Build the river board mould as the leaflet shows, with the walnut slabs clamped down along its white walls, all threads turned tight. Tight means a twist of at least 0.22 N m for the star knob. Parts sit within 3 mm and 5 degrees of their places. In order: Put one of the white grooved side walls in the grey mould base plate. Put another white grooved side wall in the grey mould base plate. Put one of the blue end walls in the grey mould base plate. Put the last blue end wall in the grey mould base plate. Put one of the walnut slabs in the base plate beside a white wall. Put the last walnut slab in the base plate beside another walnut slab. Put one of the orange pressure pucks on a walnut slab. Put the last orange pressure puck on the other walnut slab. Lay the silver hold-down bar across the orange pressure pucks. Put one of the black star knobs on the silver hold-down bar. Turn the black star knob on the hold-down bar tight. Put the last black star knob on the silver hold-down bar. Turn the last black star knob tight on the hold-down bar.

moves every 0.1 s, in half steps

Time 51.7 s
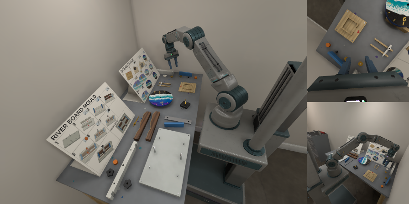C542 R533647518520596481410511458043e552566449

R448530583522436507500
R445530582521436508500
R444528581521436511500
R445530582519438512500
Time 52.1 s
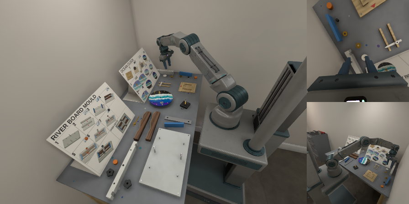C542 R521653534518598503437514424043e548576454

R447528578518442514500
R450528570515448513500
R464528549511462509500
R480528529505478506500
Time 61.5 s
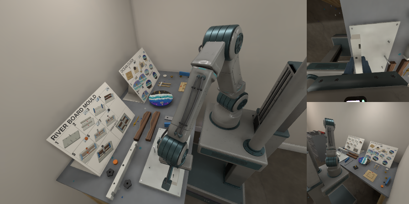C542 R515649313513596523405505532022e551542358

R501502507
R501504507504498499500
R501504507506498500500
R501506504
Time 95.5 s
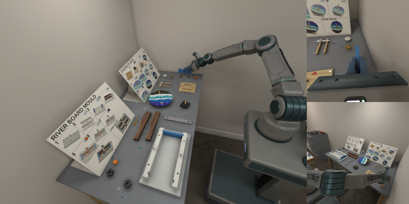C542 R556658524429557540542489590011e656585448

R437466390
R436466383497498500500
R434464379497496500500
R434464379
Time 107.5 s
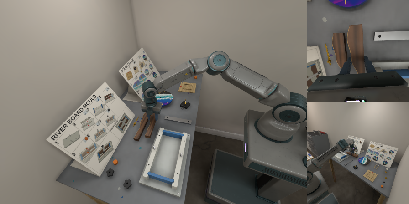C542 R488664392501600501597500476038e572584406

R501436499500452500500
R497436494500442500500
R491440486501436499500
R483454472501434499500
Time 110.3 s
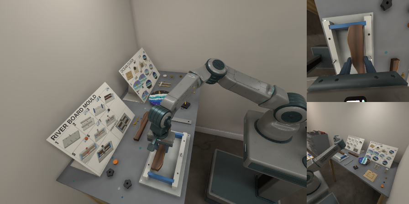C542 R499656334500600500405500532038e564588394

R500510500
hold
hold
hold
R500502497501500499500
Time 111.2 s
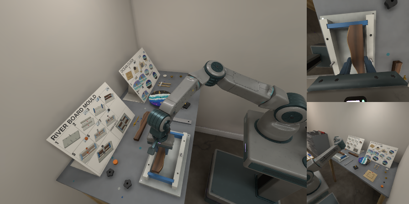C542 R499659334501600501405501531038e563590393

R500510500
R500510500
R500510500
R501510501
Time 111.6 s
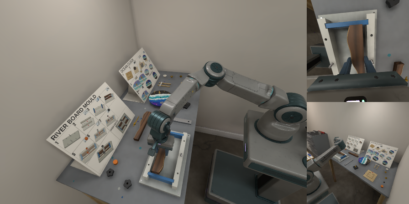C542 R499661334501600501405501531038e562591393

R501510501
R500510503
R499510501
R500510500
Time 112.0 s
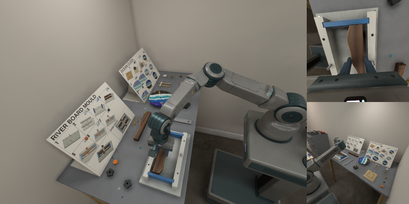C542 R499663334501600501405501531038e562592393

R501510499
R500510500
R500510500
R500510500
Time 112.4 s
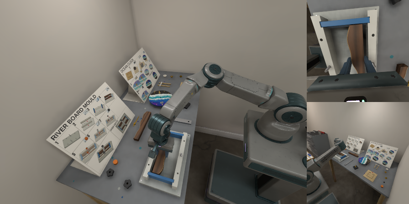C542 R499666334501600501405501531038e562593393

R501510499
R501510501
R501510501
R501508501
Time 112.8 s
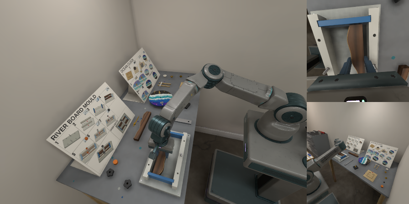C542 R499668334501600501405501531038e562594393

R500510500e497510503
R500510500e496514504
R500510500e497510503
hold
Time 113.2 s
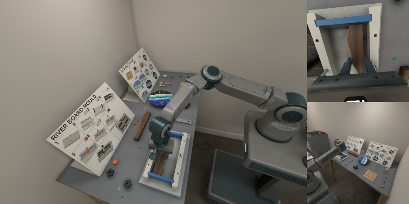C542 R499669334501600501405501531038e561596394

hold
R500500500
hold
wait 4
R501500501500500500510
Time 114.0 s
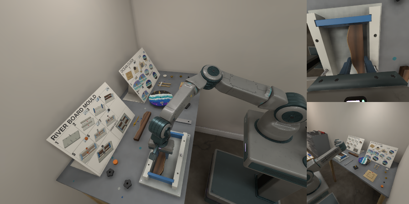C542 R499669334501600501405501531038e561595394

R501500501500500500504
hold
hold
R500492500
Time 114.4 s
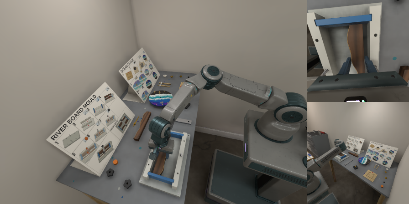C542 R499669334501600501405501531042e561595394

R500478500
R507474496
R520484491
R530496487
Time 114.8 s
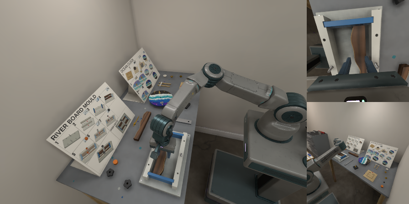C542 R502666333501600501405501531042e562593394

R537498486
R531500486
R517500491
R504500499
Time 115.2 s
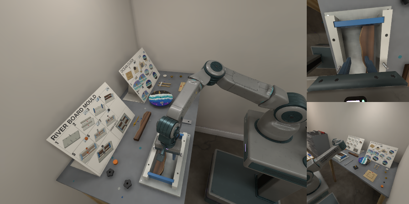C542 R507666331501600501405501531042e563591395

hold
R500498500499500499460
R500500500499500499460
R500500500500500500476
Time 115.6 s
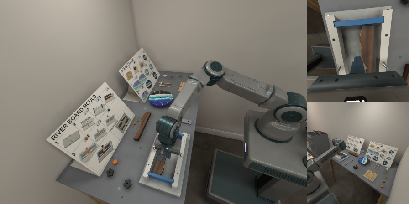C542 R507666331502600500405501531000e563591396

hold
R500506500
R500522500
R494526503
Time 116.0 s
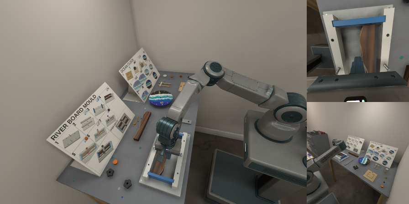C542 R507668331501600500405501531000e563591395

R484516507
R480504509
R482500507
R487500504
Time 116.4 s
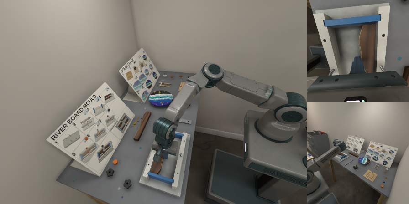C542 R503669332501600500405501531000e562593395

hold
R497500503
hold
R500500500
R504500499
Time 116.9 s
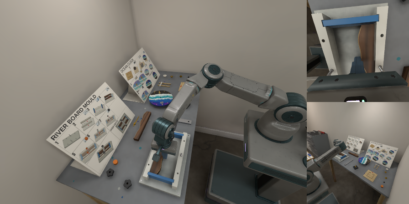C542 R503669332501600500405501531000e562594394

R506500497
R504498499
hold
hold
hold
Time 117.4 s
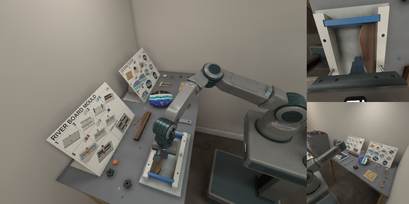C542 R503669332501600500405501531000e562593395

R501474499
R501450501500502500500
R503442508500508500500e511476506
R504454518500516500540
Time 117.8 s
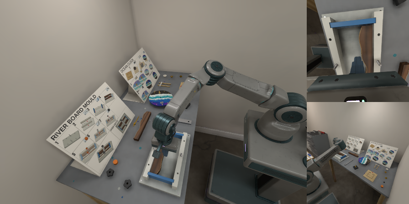C542 R504662333501600500406501533000e564590395

R504470530500534500540
R504484541500550500540
R507494549499562499519
R506500557499566499500
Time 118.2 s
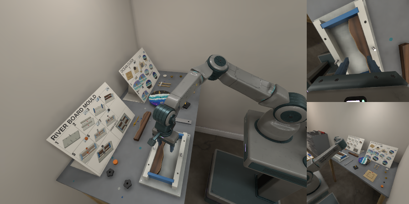C542 R504657340501600500421501561056e568585399

R505500558500566500500
R502500555500566500500
R496498555500566500500e520488523
R490500555500566500500
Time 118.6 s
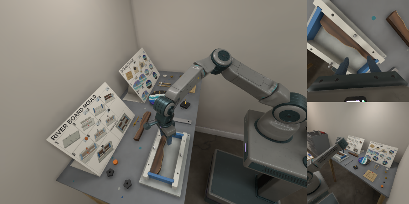C542 R505657352501600500458501591056e573581405

R486500554500566500500
R482500552500566500500
R479500552500566500500
R476500552499566501500
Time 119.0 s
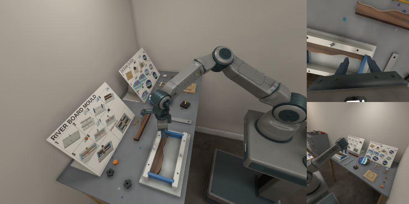C542 R501658363501600499504501600056e575579407

R475500551500566500500
R473500552500566500500
R472500551500566500500
R472500551500566500500
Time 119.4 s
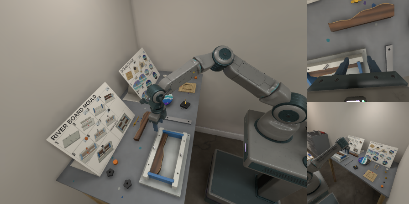C542 R496658373500600499549501587056e575579407

R471498547500566500500
R469500545500566500500e489514494
R465500544500566500500e484518493
R462500541500566500500e480520486
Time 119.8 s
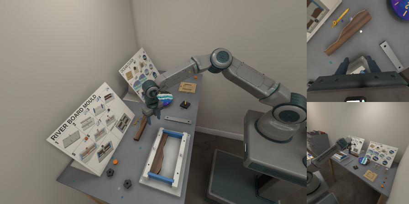C542 R489658383500600499584500555056e573582405

R458500534500566500500e474522478
R455500531500566500500e470528470
R452500529500566500500e467536468
R451500527501564501500
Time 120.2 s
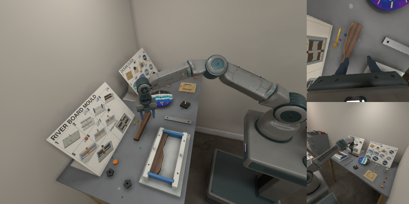C542 R480658389500600499599500510056e567588400

R453502524500562500500
R459504521500556500500
R470512516500540500500
R482520510501522501500
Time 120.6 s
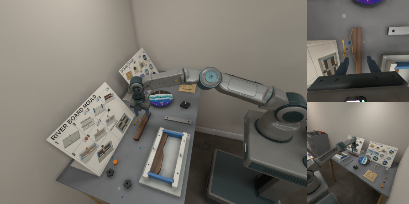C542 R471659394500600500596499472056e559598391

R492516506
hold
R500498500500500500500
hold
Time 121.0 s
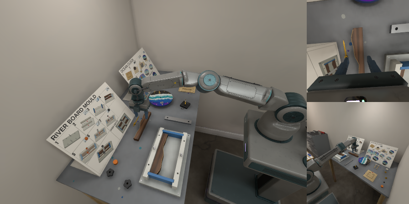C542 R470661394500600500595500468056e558600390

hold
R501520499
R503542497501500499500
R504554496
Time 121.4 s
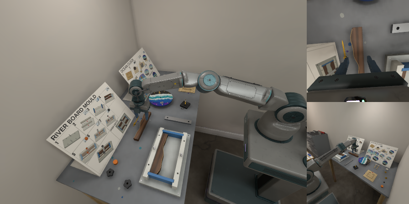C542 R471665394501600500595500468056e558601391

R503550497
R503540500
R501532501
R500518500
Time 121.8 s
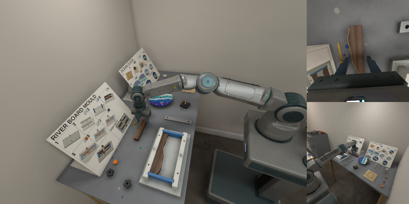C542 R471674394501600501595499468056e558604393

hold
R500500500
R500500500500500500460
R500500500500500500460
R500500500500500500460
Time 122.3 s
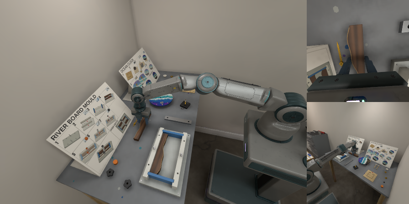C542 R471674394501600501595499468037e558604393

R500500500501500501490
R500500500501500501490
R500500500500500500490
R500500500
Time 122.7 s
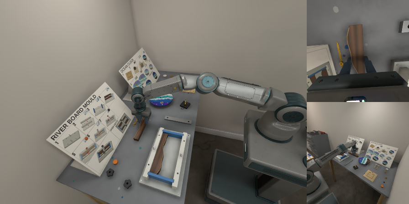C542 R471674394501600501595500468038e558604393

hold
hold
hold
hold
R500476500
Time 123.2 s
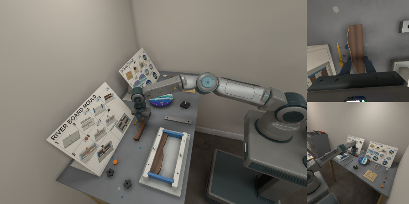C542 R471674394501600501595500468038e558604393

R501454499
R506436491
R513436482
R527430465
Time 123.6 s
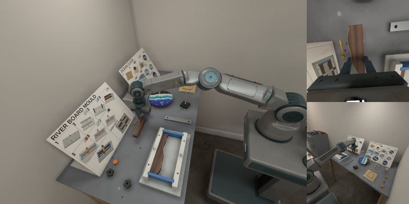C542 R473662391501600501595500468038e560598393

R539426446
R551428432
R558440422
R562460415
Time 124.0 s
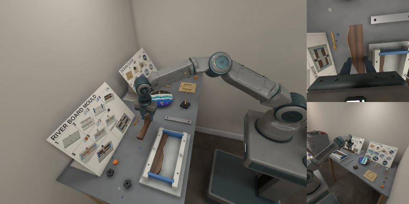C542 R483649377500600501595500468038e568580394

R567476409
R569490405497500500500
R569498405
R567506406
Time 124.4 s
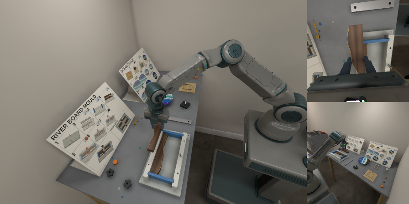C542 R498647358500600501595501468038e575568392

R567514406499498499500
R565524409
R559532420
R541538445
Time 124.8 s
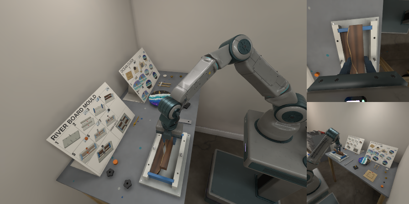C542 R510653341500600501595500469038e578561387

R522538469
R508526489
hold
hold
hold
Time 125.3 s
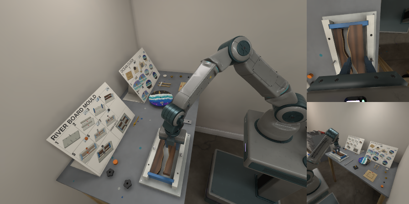C542 R512657338500600500595500469038e577562385

hold
R501502499
R503506497499500499500
R503510500
R501510501
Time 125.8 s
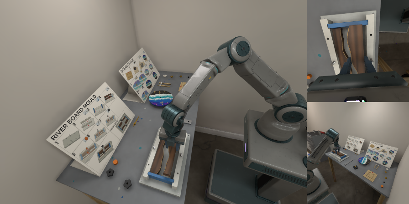C542 R512658338501600500595499469038e577563385

R501510501
R501510499
R500510500
R500510500
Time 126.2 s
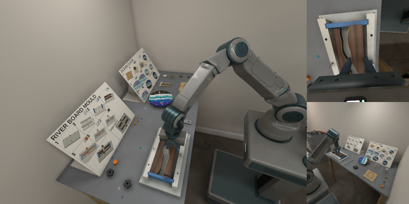C542 R513661338501600500595499469038e576563385

R500510500
R500510500
R500510500
R500510500
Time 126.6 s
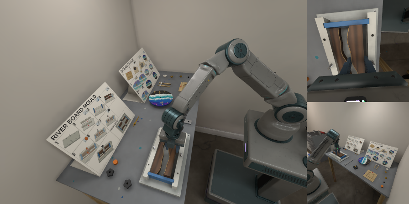C542 R513663338501600500595499469038e575564385

R500510500
R500510500
R500510500
R500510500
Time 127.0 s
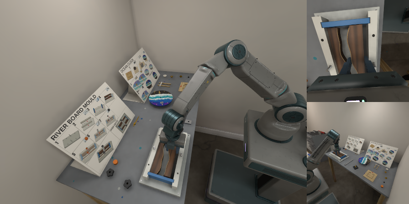C542 R512665338501600500595499469038e574565385

R500510500
R500510500
R500510500
R500510500e496508504
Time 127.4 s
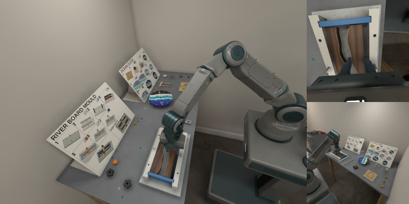C542 R512667338501600500595499469038e574566385

R501510501e496508504
R501510501e496506504
R500510500
R501510499
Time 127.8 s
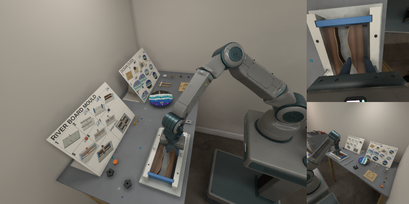C542 R512670338501600500595499469038e573568386

R500508500
hold
R500500500
hold
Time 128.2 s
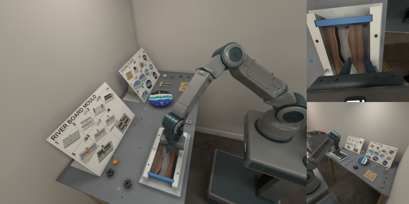C542 R512670338501600500595499469038e573568386

hold
hold
hold
hold
R500500500500500500510
R500500500500500500504
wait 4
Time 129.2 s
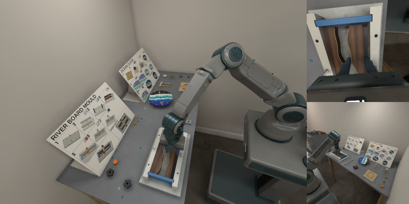C542 R512670338501600500595499469042e573568386

R500494500
R500480500
R496472501
R484480507
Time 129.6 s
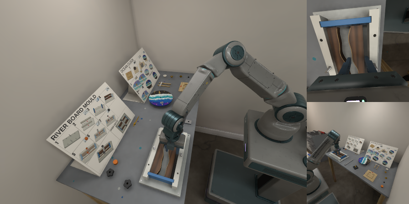C542 R512666338501600500595499469042e574566386

R472494511
R465502516
R468500516
R480500509
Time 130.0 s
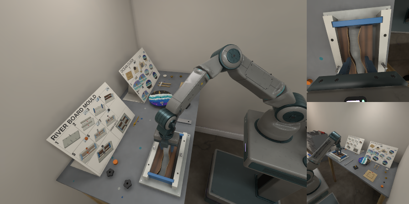C542 R505666341501600500595499469042e571569386

hold
hold
R501498501500502500460
R501500501500502500460
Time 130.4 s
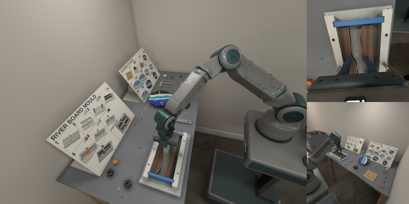C542 R505666341501600500595499468027e571570386

R500500500500500500460
R500500500500500500488
R500504500
R500518500
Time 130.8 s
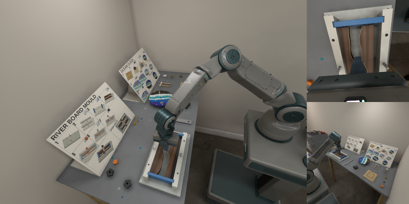C542 R505666341501600500595499468000e571570386

R504526499
R513518496
R521506493
R521500493
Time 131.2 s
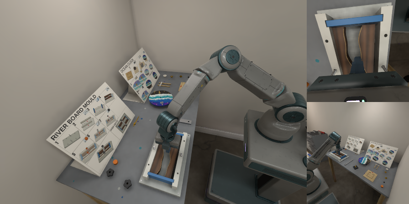C542 R508670340501600500595499468000e571570386

R514500494
R508498497
hold
hold
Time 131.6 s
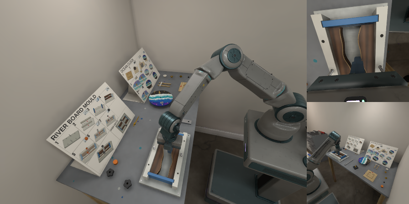C542 R509669340501600500595499468000e572569386

R500500500
R496500501
R493500501
hold
R499500501
